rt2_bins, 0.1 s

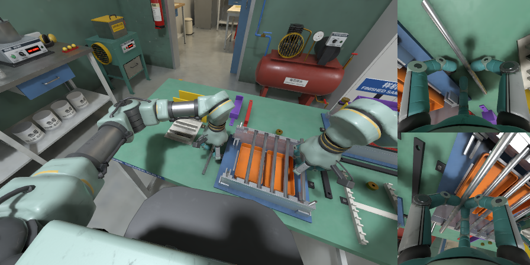R 404 -274 889, 12 -2 -99, 17 98 0, 6, tips 0 -15 131, 6 7 131, -6 7 131. L 459 23 819, 0 0 -100, 18 98 0, 30, tips 0 23 133, 20 -12 133, -20 -12 133. Base. Camera 103 14 1334, 65 13 -75, 19 -98 0

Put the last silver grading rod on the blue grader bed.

0 128 128 126 128 128 128 255 128 128 128 128 128 128 128 128 128 128 128 126 128 128 128 201 128 128 128 128 128 128 128 128 128 128 128 128
